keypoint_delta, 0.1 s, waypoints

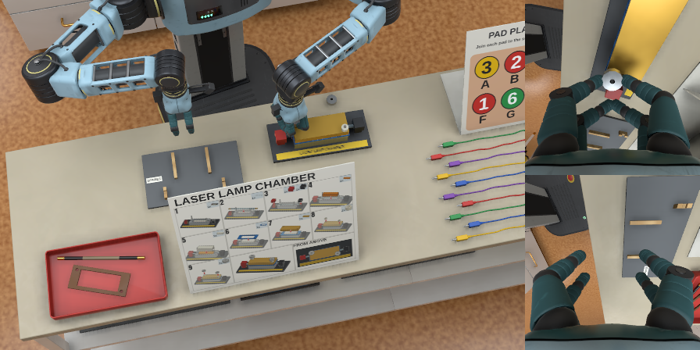R -221 1688 868, 0 100 0, 16 0 -99, 70, tips 19 -43 131, 19 43 131, -19 43 131, -19 -43 131. L 47 1735 868, -1 100 0, 49 0 -87, 19, tips 20 17 129, 19 -18 131, -19 -5 125, -19 4 125. Base. Camera 2625, -1 92 39, 100 1 0

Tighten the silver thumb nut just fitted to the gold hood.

R500499501501501498501501498t500500500i500500500m500500500r500499500 L499499517473501511530501489t499464477i500550456m500534469r500466468 B501499501
